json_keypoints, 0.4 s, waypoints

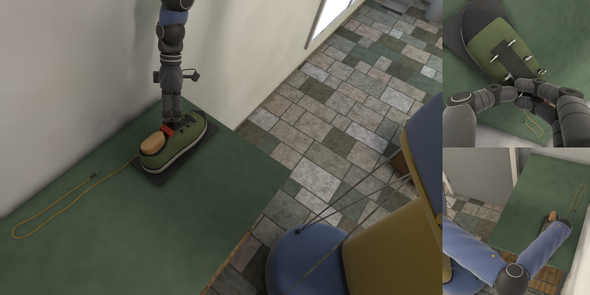R 728 -316 103, 3 46 -89, -20 87 44, 0, tips 0 -10 158, 15 7 160, -15 7 158. Base. Camera 585 218 792, -2 -54 -84, -100 -4 5
{"arm": {"points": [724.8, -370.8, 210.2, 730.3, -324.7, 99.1, 726.3, -307.3, 107.9], "thumb": [0.0, -9.6, 157.7], "index": [15.2, 6.7, 159.5], "middle": [-15.2, 7.0, 158.4]}, "base": [0.0, 0.0, 0.000]}

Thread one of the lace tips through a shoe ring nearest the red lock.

{"arm": {"points": [716.4, -356.2, 219.9, 728.0, -325.4, 104.1, 728.6, -306.6, 110.9], "thumb": [0.0, -5.8, 155.0], "index": [15.2, 1.4, 156.1], "middle": [-15.2, 4.4, 158.1]}, "base": [0.0, -0.1, 0.000]}
